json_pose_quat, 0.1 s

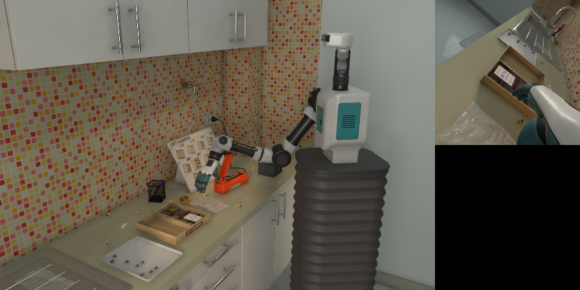R 540 -188 108, 0 1 -100, 59 81 0, 96, tips 15 -25 115, 21 119 116, 4 120 116, -13 120 113, -28 117 93. Base. Camera 579 1554 860, -4 -96 -29, -100 5 -2
{"arm": {"position": [0.540, -0.188, 0.108], "rotation": [0.002, -0.311, -0.950, -0.003], "gripper": 0.096, "thumb": [0.015, -0.025, 0.115], "index": [0.021, 0.119, 0.116], "middle": [0.004, 0.120, 0.116], "ring": [-0.013, 0.120, 0.113], "little": [-0.028, 0.117, 0.093]}, "base": [0.000, 0.000, 0.000]}

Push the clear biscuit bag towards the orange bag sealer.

{"arm": {"position": [0.540, -0.193, 0.107], "rotation": [0.003, -0.312, -0.950, -0.004], "thumb": [0.015, -0.026, 0.115], "middle": [0.004, 0.120, 0.117]}}
